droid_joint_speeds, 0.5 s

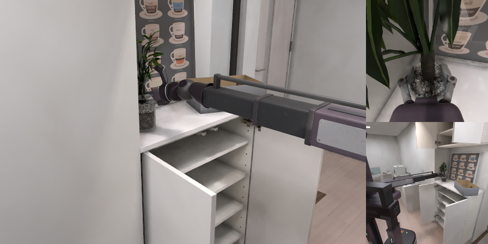R joints 45 143 175 50 -22 -52, 786 -647 131, 86 -45 -24, -46 -89 0, 52. Torso joints 804. Camera 634 598 483, 0 -94 -34, -100 0 1

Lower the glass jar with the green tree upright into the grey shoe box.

[0.00, 0.001, 0.001, 0.00, 0.00, 0.00, 0.92, 0.000]
